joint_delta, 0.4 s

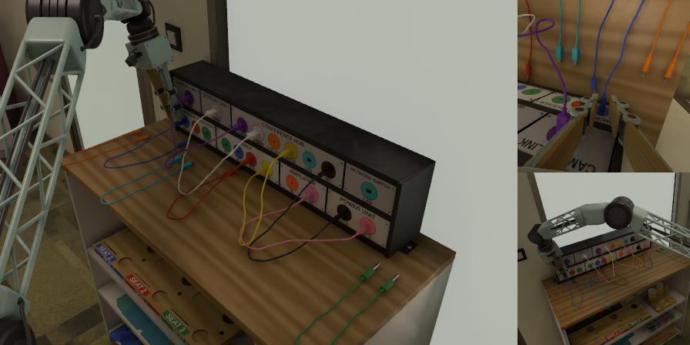R joints 45 58 50 -16 77 48, 672 -783 95, -25 -13 -96, 97 -1 -25, 23. Torso joints 49. Base. Camera -547 -4 817, 61 -57 -56, -69 -73 0

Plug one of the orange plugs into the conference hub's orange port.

R501446511539508485513
